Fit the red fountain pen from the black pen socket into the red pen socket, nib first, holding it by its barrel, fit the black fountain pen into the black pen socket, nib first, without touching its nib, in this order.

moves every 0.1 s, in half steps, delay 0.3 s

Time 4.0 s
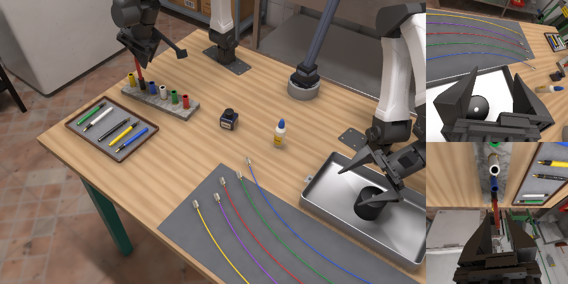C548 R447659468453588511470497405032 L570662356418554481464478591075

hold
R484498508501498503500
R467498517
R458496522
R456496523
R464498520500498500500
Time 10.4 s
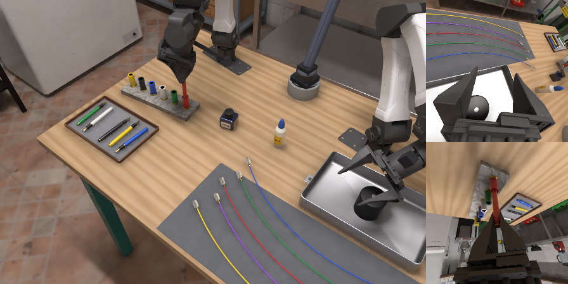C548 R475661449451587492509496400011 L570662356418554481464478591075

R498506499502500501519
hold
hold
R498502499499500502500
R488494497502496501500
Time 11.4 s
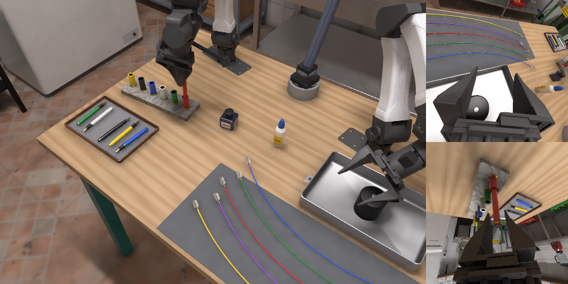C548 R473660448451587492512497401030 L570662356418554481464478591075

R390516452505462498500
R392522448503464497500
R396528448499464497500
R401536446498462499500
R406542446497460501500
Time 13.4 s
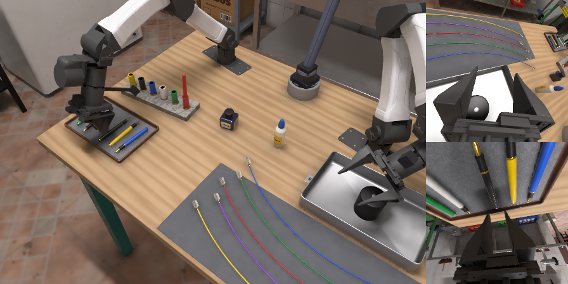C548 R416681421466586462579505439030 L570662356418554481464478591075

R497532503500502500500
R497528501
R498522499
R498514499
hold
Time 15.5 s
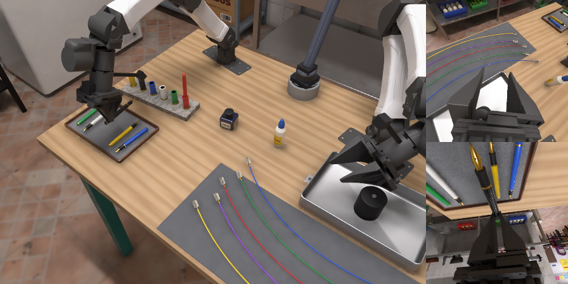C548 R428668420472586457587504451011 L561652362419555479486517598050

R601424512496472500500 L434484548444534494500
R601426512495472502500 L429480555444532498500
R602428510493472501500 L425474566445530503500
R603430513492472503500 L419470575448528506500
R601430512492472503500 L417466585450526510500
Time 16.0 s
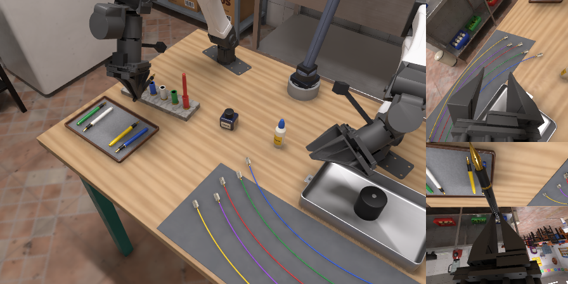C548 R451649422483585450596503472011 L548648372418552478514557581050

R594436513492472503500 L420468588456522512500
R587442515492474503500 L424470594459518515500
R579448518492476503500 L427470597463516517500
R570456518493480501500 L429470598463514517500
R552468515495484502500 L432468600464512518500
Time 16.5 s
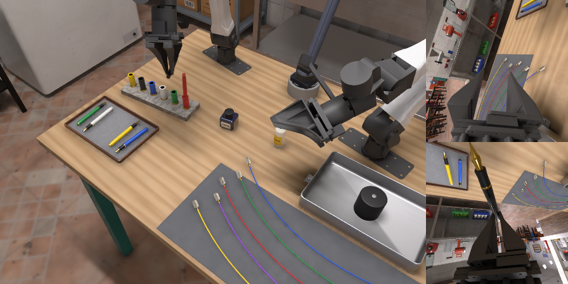C548 R474632424492581442600504493011 L529641390410538478525584548050

R528482510 L436462601464510518500
L442462604464508518500
L450464605464504518500
L457470603464502518500
L464474598468500515500
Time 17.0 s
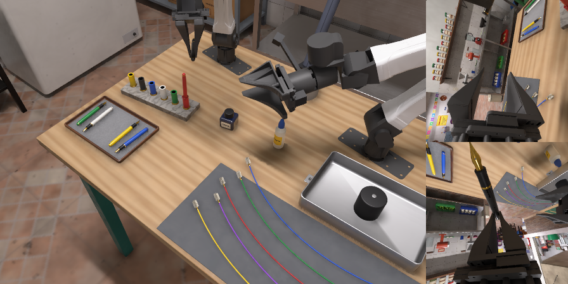C548 R488624427499578438600506506011 L513634413404520480516597519050

L470480587473500513500
L477484575478500510500
L486490555484498508500
hold
L498496510
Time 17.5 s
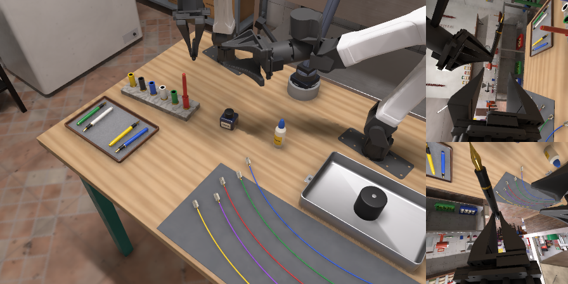C548 R488624427499578438600506506011 L503628436402503479504600493050

hold
hold
L477498493499502502482
L454498485499504502500
L436498482
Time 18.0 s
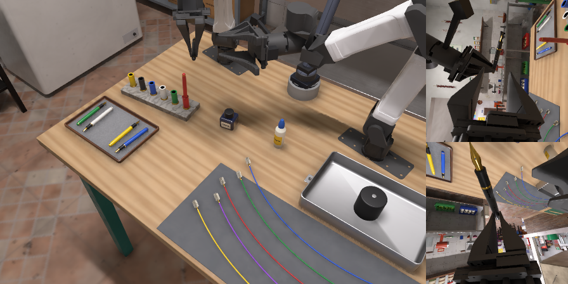C548 R488624427499578438600506506011 L501627443402498478501599486050

L432498480498504499500
L434496481
L443496485
L453500489
L464502494
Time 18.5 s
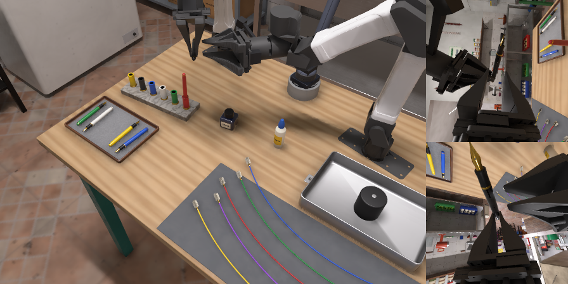C548 R488624427499578438600506506011 L490627439402498481501599485032

L477502497
hold
L495498496
hold
L497498497501500503468
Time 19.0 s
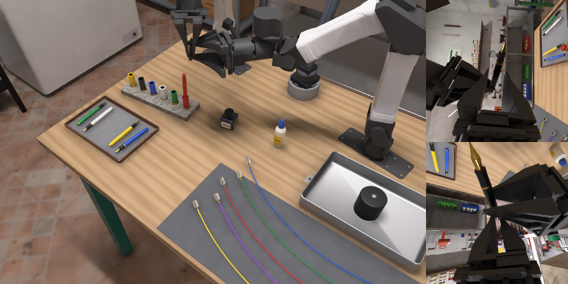C548 R486623427496578437599509506011 L481627438402498481501599484032

R515502506 L497496497
L498494499
L500498500
hold
hold
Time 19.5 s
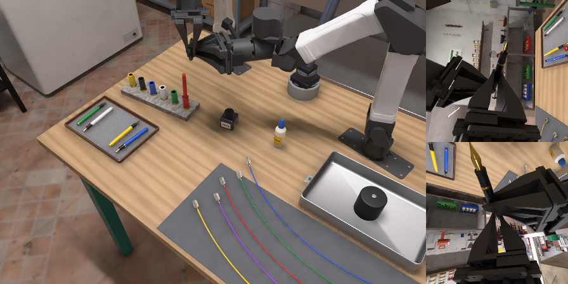C548 R487623427497578437599509506011 L481626438402497482500599485011

hold
hold
R511502505502498494519
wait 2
R515504506 L499498497500498500500
L499500497489498500500
L499506497470498498500
L500510496452498500500
L500514494442500500500
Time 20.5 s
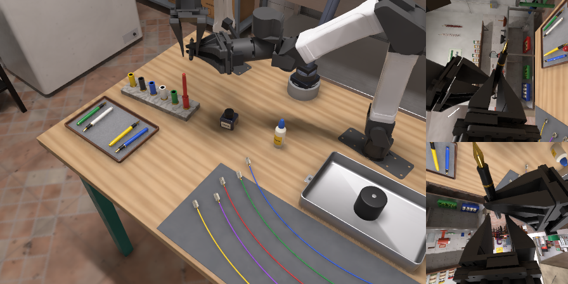C548 R486623426496578437599510506029 L481626438402497482500599485011

L501516492435500501500
L500516489431500499500
L501516487430500501500
L502512486431500499500
L501510483429500499500
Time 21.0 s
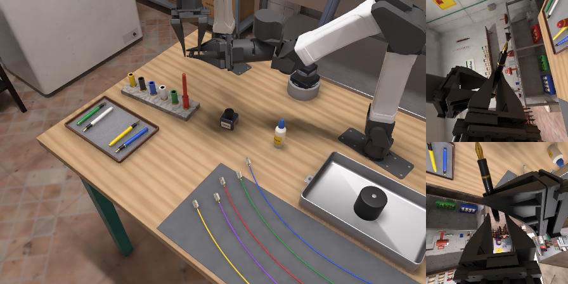C548 R487623427498578437599508507030 L481629437402492483502586450011

L501508483429500499500
L500506480430502501500
L500502480431502499500
L501498481435500499500
L503496482442500500500
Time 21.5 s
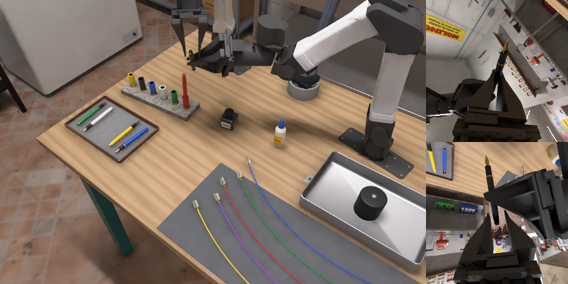C548 R487623427498578437599508507030 L481632433402486489503545411011

L502494484450500501500
L502492486456500501500
L500494489470500500500
L500496494482502501500
hold
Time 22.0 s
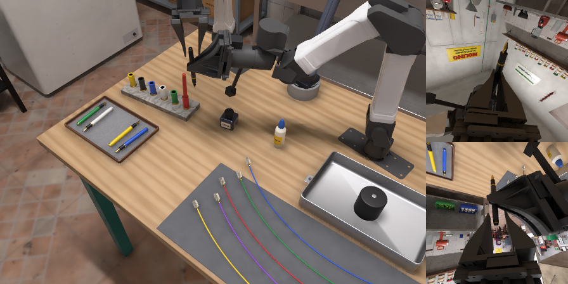C548 R487623427498578437599508507030 L482633429401484498503497400011

hold
hold
R505502504502500496470
hold
hold
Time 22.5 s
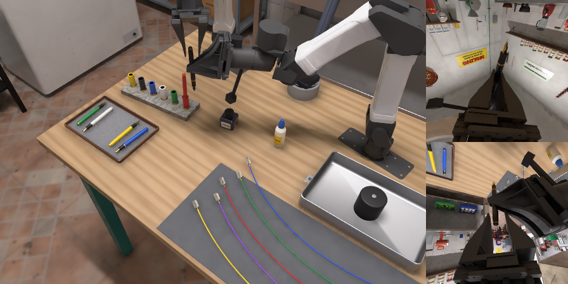C548 R487623427498578437599508507030 L481633427401483501502483401011

R511502505
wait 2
L502496501500500500525
hold
L501496498
hold
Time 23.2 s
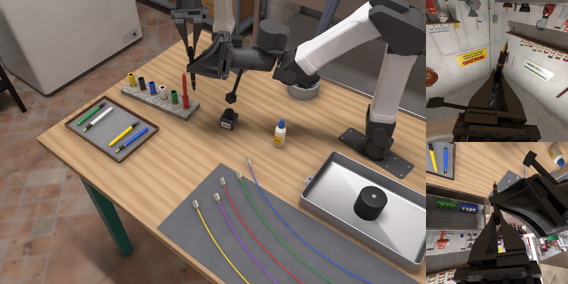C548 R487623427497578437599509507010 L481633427401483501502483401011

L511500500
L528504501
L546508498
L557508498
R494504510503500497500 L553512481499494491500
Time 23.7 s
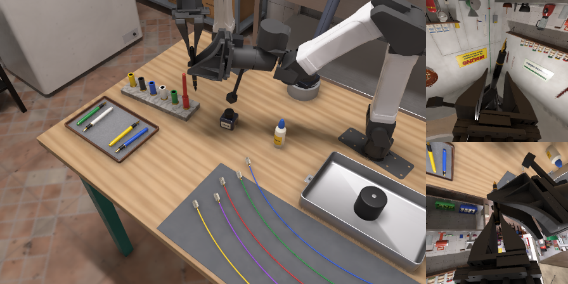C548 R487623427498578438599508507010 L483632427401483501502483401036

R473512523507502499500 L535522447500488474500
R451518540509502499500 L520530415503482456500
R435526553510504502500 L511536390506480444500
R424530564510504502500 L510530383508480440500
R416536571507504503500 L510524387509480443500
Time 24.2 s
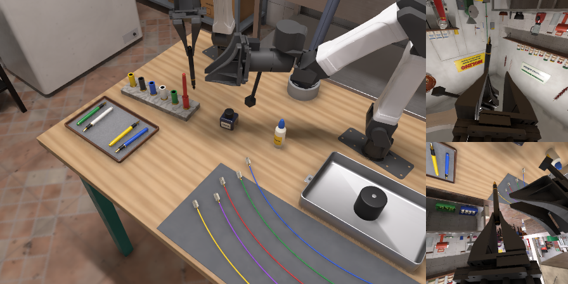C548 R484625429498580440600507506010 L493636421400494496505482402036

R410540575505504504500 L514516398508482449500
R409544573504504506500 L515516413508486456500
R410544571504504506500 L513512438507490468500
R410542575507504505500 L509508467505494483500
R415536579507504503500
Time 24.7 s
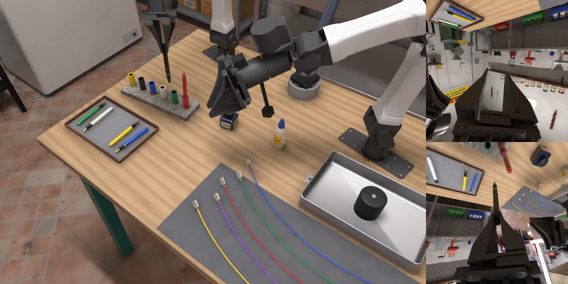C548 R465633445494584445600509503010 L495642396409538482513483402036

R422530578511502500500
R435528573512500496500 L499502502
R447524565513500495500
R465524548509500493500
R481526529
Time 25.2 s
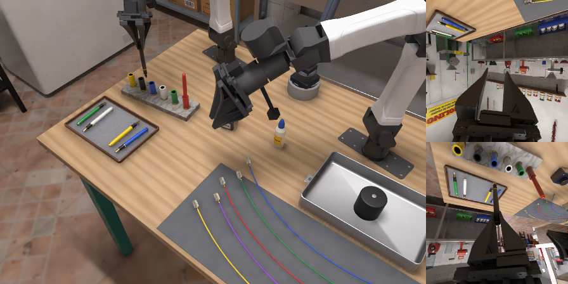C548 R445642463490587452599512501010 L497643390414547480514484402036

R495524513503498497500
R498516504
hold
hold
R497506501498500504500
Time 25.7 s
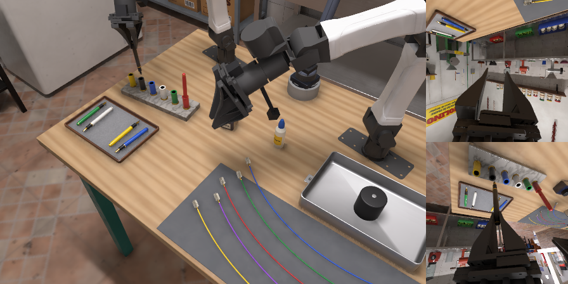C548 R439647472493590457600508502010 L496643390414547479514484402036

R497512503498500506500
R495520502
R495524502
R495524502
R497522501
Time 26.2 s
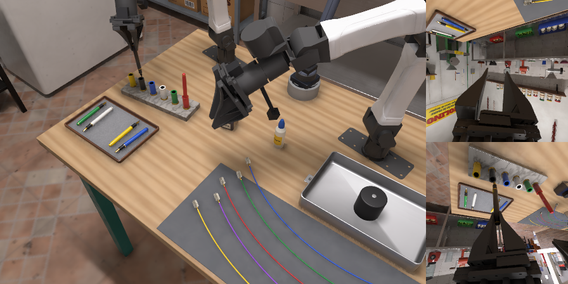C548 R439649472492590457600510501010 L496643390414547479514484402036

R497514501
hold
hold
hold
R498500499
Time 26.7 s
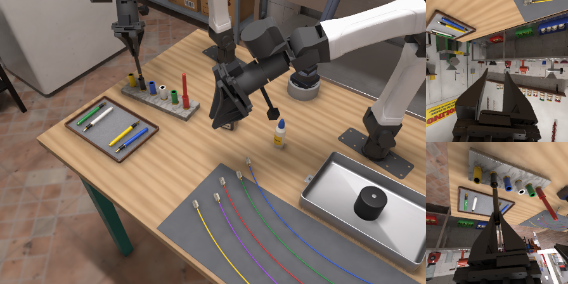C548 R438654473492590457600510501010 L496643390414547479514484402036

R498502499
R499504497
R499506497
R498508499
R498510499
R498510499
R498512499
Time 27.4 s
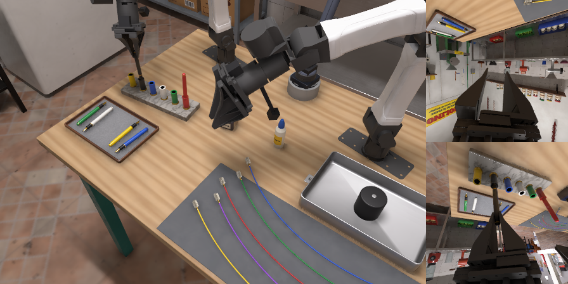C548 R438655473492590457599510501010 L496643390414547479514484402036

R498510499
R498510499
R499508497
R498508499
R497508501
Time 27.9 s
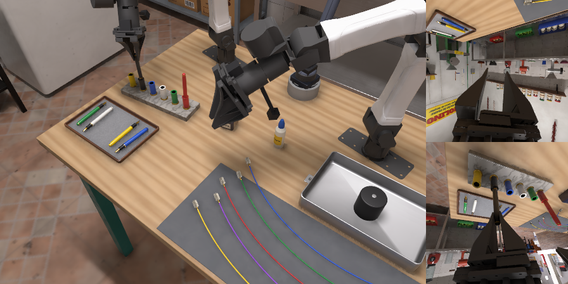C548 R438658473492590457599510501010 L496643390414547479514484402036

R500510500
R500508500
hold
R498504499499500502500
hold
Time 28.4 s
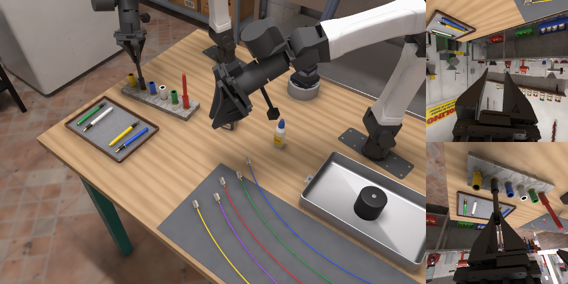C548 R438660473491590456599510501010 L496643390414547479514484402036

hold
R498502499500500500526
hold
hold
hold
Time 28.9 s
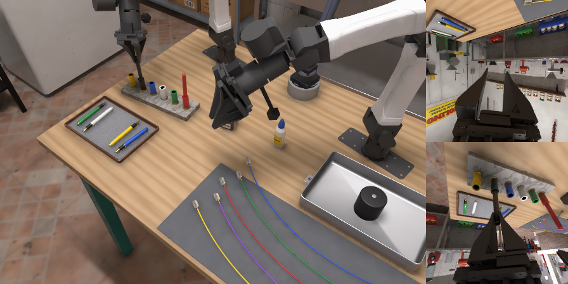C548 R438660473491589456599511501010 L496643390414547479514484402036

R498484499
R498454499
R501428507
R506418518500498500500
R508442527
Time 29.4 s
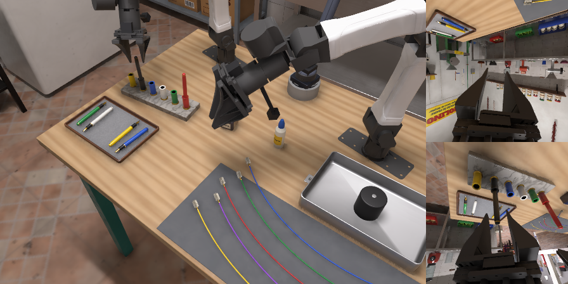C548 R438658473491589456599511501036 L496643390414547479514484402036

R505488535501500498500
R502516531
R501516518
hold
hold
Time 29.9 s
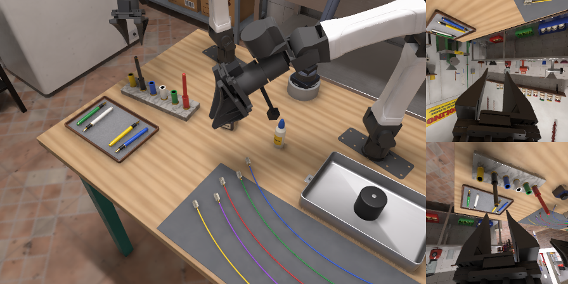C548 R439647478491590457599511501036 L496643390414547479514484402036

hold
hold
hold
hold
hold
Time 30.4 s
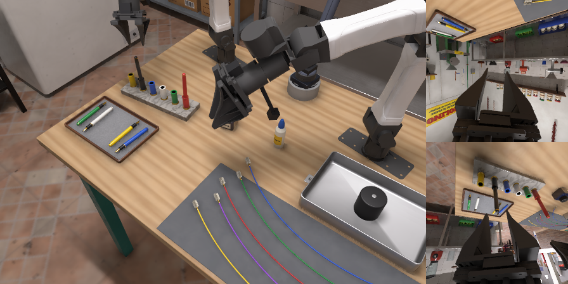C548 R439649479491590457599510501036 L496643390414547479514484402036

hold
hold
hold
hold
hold
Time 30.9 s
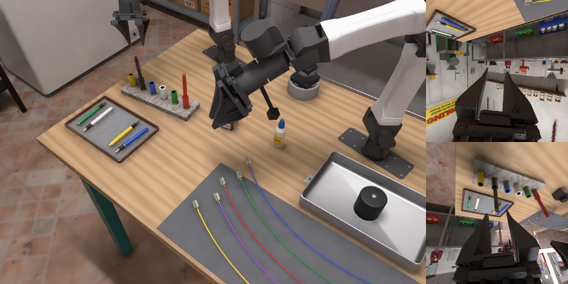C548 R439649479491590457599510501036 L496643390414547479514484402036

done
